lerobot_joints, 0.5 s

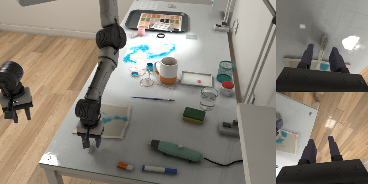R joints 31 57 -63 117 52 -81 68, 369 -288 213, 0 -1 -100, -21 -98 1, 32. L joints 35 -10 -65 41 29 -68 7, 458 -72 35, 0 0 -100, -68 -73 0, 42. Torso joints 623. Base. Camera 1205 -339 889, -66 43 -61, 54 84 1
{"right_j1.pos": 30.7, "right_j2.pos": 57.2, "right_j3.pos": -63.3, "right_j4.pos": 116.7, "right_j5.pos": 52.0, "right_j6.pos": -80.9, "right_j7.pos": 67.6, "right_grip.pos": 35, "left_j1.pos": 34.9, "left_j2.pos": -10.0, "left_j3.pos": -65.1, "left_j4.pos": 40.5, "left_j5.pos": 29.4, "left_j6.pos": -68.1, "left_j7.pos": 7.3, "left_grip.pos": 45, "t1.pos": 622.6, "forward.pos": 0.0, "left.pos": 0.0, "turn_left.pos": 0.0}

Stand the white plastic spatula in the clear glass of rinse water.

{"right_j1.pos": 30.6, "right_j2.pos": 57.2, "right_j3.pos": -63.3, "right_j4.pos": 116.7, "right_j5.pos": 52.0, "right_j6.pos": -80.8, "right_j7.pos": 67.5, "right_grip.pos": 35, "left_j1.pos": 35.5, "left_j2.pos": -12.4, "left_j3.pos": -64.4, "left_j4.pos": 34.0, "left_j5.pos": 30.1, "left_j6.pos": -64.4, "left_j7.pos": 4.9, "left_grip.pos": 45, "t1.pos": 622.6, "forward.pos": -0.1, "left.pos": 0.0, "turn_left.pos": 0.0}
